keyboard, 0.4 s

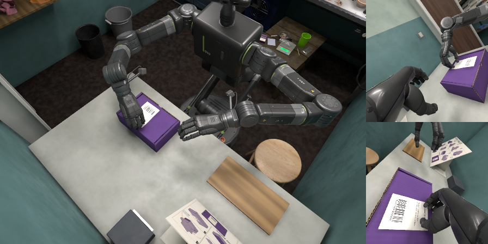R -171 853 510, 0 100 -1, 52 -1 -85, 28, tips 13 25 124, 21 68 125, 4 69 125, -12 69 122, -27 72 109. L 45 780 412, -53 85 -9, 84 53 14, 67, tips 15 -6 124, 21 -88 125, 4 -88 125, -12 -88 121, -27 -89 109. Base. Camera 1804, 2 86 51, 100 -2 0

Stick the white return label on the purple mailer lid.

R> thumb 3 0 1 index 0 1 1 L> f1 w1
